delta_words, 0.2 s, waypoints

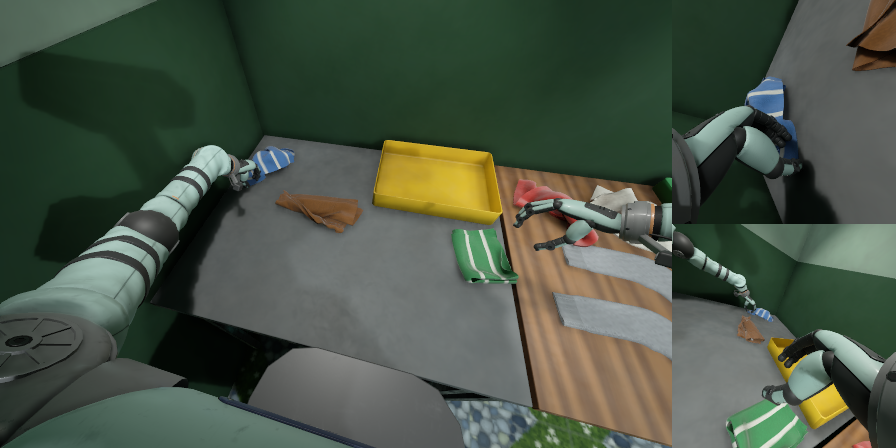R 361 400 257, -48 88 -1, -49 -26 83, 39, tips 13 13 104, 18 65 105, 3 65 105. L -305 589 611, -14 98 14, -52 4 -85, 28, tips 11 -18 105, 18 -58 105, 3 -58 105. Base. Head 14 49. Camera 1382, -2 81 58, 100 3 0

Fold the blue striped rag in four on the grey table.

R away 1 tipaway 0 open 1t500501500i500500500m500500500 L down 4 tipaway 0 close 2t502497500i500500500m500500500 B500500500 E499500
